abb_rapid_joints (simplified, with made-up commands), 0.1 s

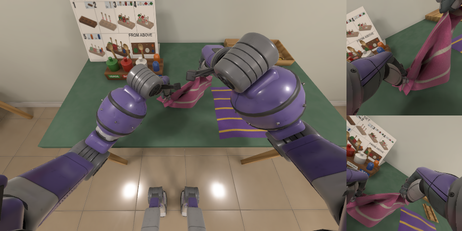R joints 66 29 -39 138 10 -105 50, 491 -103 177, 32 0 -95, 95 -1 32, 0, tips 14 45 122, 22 52 125, 4 54 124, -12 49 121. L joints 53 15 -37 117 12 -92 48, 496 19 45, 0 -21 -98, -100 1 0, 0, tips 14 -41 125, 21 -52 126, 4 -50 125, -12 -47 121. Torso joints 410. Base. Head 0 60. Camera 160 0 454, 50 0 -87, 0 -100 0
T_ROB_R: MoveAbsJ [65.7,29.2,-39.0,137.6,9.8,-105.5,49.5], v10, fine, tool0;
T_ROB_R: g_MoveTo 0.0;
T_ROB_R: Set_thumb [13.5,45.3,121.9];
T_ROB_R: Set_index [21.9,51.8,124.8];
T_ROB_R: Set_middle [3.7,53.6,123.9];
T_ROB_R: Set_ring [-12.5,49.2,121.5];
T_ROB_L: MoveAbsJ [53.2,15.5,-36.8,117.3,12.1,-91.7,47.5], v10, fine, tool0;
T_ROB_L: g_MoveTo 0.0;
T_ROB_L: Set_thumb [13.6,-40.7,124.8];
T_ROB_L: Set_index [21.3,-52.0,126.1];
T_ROB_L: Set_middle [3.6,-49.6,125.0];
T_ROB_L: Set_ring [-12.4,-46.7,121.2];
Set_torso [410.4];
Set_base [0.0,0.0,0.0];
Set_head [0.0,60.0];

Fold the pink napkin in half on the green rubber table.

T_ROB_R: MoveAbsJ [65.8,29.2,-39.0,137.7,9.8,-105.5,49.5], v10, fine, tool0;
T_ROB_R: Set_thumb [18.4,65.8,111.6];
T_ROB_R: Set_index [19.5,38.5,117.9];
T_ROB_R: Set_middle [4.3,47.9,121.3];
T_ROB_R: Set_ring [-12.5,49.1,121.5];
T_ROB_L: MoveAbsJ [53.4,16.0,-37.0,117.9,12.2,-91.8,47.8], v30, fine, tool0;
T_ROB_L: g_MoveTo 0.4;
T_ROB_L: Set_thumb [18.7,-71.5,110.3];
T_ROB_L: Set_index [18.8,-31.4,116.5];
T_ROB_L: Set_middle [4.7,-41.4,120.7];
T_ROB_L: Set_ring [-12.4,-46.5,121.1];
Set_base [0.0,-0.1,0.0];
